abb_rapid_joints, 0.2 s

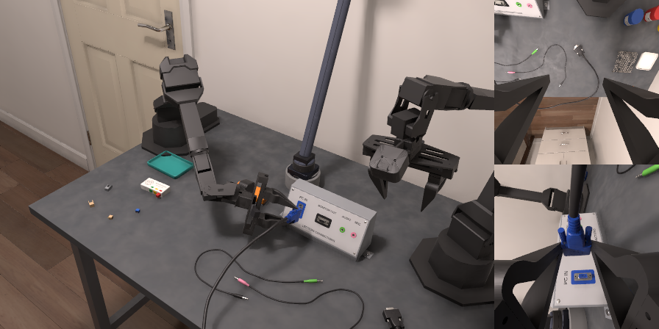R joints 57 41 85 -85 -61 -55, 227 108 95, -49 85 -22, 41 0 -91, 33. L joints 26 -17 90 -5 108 25, 293 372 314, 1 9 -100, -1 100 9, 66. Camera 977 556 844, -65 -50 -57, -61 79 0
T_ROB_R: MoveAbsJ [56.7,41.0,84.8,-84.6,-61.2,-55.1], vmax, fine, tool0;
T_ROB_R: g_MoveTo 32.8;
T_ROB_L: MoveAbsJ [26.5,-16.8,90.4,-4.9,108.0,25.3], vmax, fine, tool0;
T_ROB_L: g_MoveTo 66.0;

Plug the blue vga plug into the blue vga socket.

T_ROB_R: g_MoveTo 22.8;
